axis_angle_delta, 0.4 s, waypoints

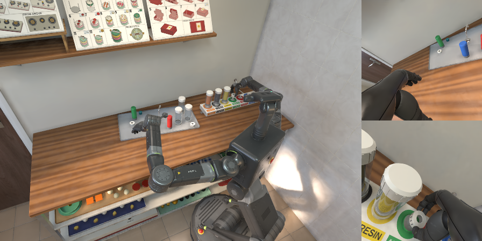R 534 -653 930, 0 0 -100, 92 -39 0, 32, tips 15 22 124, 24 69 126, 6 69 126, -10 43 56, -22 42 51. L 511 338 1110, 0 0 -100, -100 0 0, 96, tips 15 12 123, 21 -106 124, 4 -106 125, -13 -107 122, -28 -104 102. Base. Camera -251 843 2064, 51 -54 -68, -70 -71 4

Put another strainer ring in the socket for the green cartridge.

right position: 0.1 -0.2 -1.0; gripper: 1.7; thumb: 0.2 1.7 -0.4; index: -0.1 -1.0 -0.3; middle: 0.0 -0.8 -0.3; ring: 0.0 0.0 0.0; little: 0.0 0.0 0.0
left position: 0.0 0.0 0.0
base: 0.0 0.0 0.0
